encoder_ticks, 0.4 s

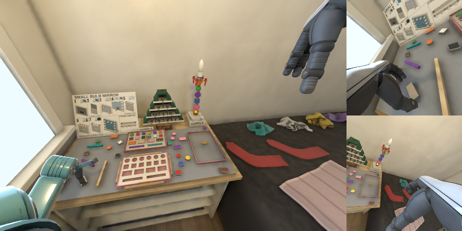R joints 134 17 -75 86 -92 105 -111, 470 -46 1298, 0 0 -100, 100 0 0, 96, tips 15 -12 123, 21 106 124, 4 106 125. L joints -21 16 47 127 6 -87 46, 223 573 819, 0 1 -100, -23 -97 -1, 64, tips 15 -7 124, 21 -86 125, 4 -86 125. Torso joints 286. Base. Head 29 33. Camera 154 44 1362, 73 41 -54, 49 -87 0
3570,2240,1197,3027,997,3240,780,96,15,-12,123,21,106,124,4,106,125,1809,2232,2585,3495,2114,1056,2577,64,15,-7,124,21,-86,125,4,-86,125,286,0,0,2048,2383,2422

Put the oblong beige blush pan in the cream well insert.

3570,2240,1197,3027,997,3240,780,96,15,-12,123,21,106,124,4,106,125,1810,2212,2562,3466,2088,1098,2583,52,15,-13,124,21,-80,125,4,-81,125,286,0,0,2048,2383,2422
